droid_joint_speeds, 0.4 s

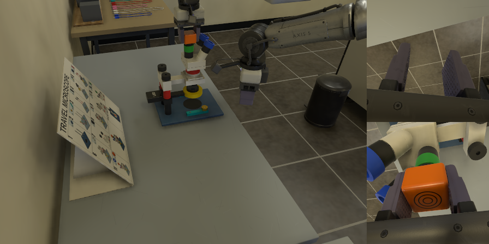R joints 89 0 -102 102 87 -79 14, 373 116 311, 0 0 -100, 100 -1 0, 43. L joints 75 91 -108 134 66 -67 21, 280 410 233, 0 0 -100, -45 -89 0, 44. Torso joints 463. Base. Camera 645 1016 694, -21 -74 -64, -96 27 -1

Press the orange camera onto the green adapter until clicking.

[-0.04, 0.00, -0.04, -0.01, -0.05, 0.03, 0.00, 0.64, 0.00, 0.00, 0.00, 0.01, 0.00, 0.00, 0.00, 0.54, -0.001, 0.000, 0.000, 0.000]
